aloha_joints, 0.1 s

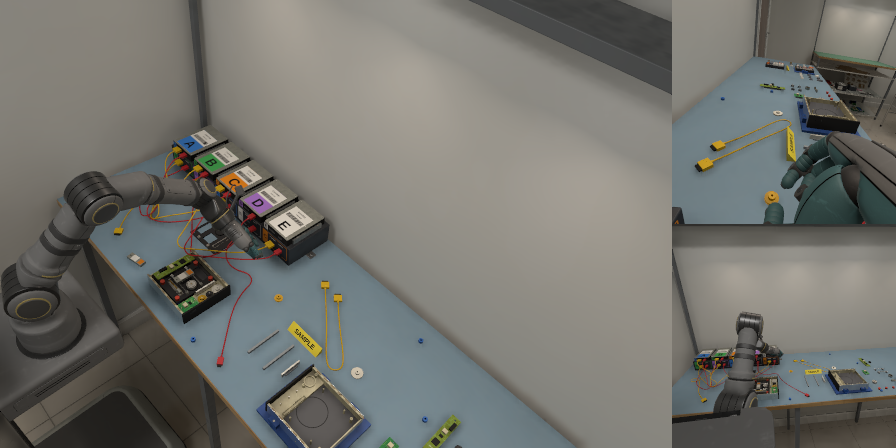R joints 19 34 22 97 106 -62 -13, 558 -157 124, 53 -22 -82, -38 -93 1, 9, tips 15 24 91, 14 55 92, 5 36 63. Torso joints 564. Base. Camera -49 -870 1203, 55 43 -72, 69 -72 10
[0.340, 0.590, 0.385, 1.699, 1.843, -1.087, -0.224, 0.11, 0.015, 0.024, 0.091, 0.014, 0.055, 0.092, 0.005, 0.036, 0.063, 0.564, 0.000, 0.000, 0.000]

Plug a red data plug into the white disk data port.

[0.331, 0.609, 0.364, 1.604, 2.039, -1.358, -0.139, 0.10, 0.015, 0.024, 0.091, 0.014, 0.054, 0.092, 0.005, 0.036, 0.063, 0.564, 0.000, 0.000, 0.000]
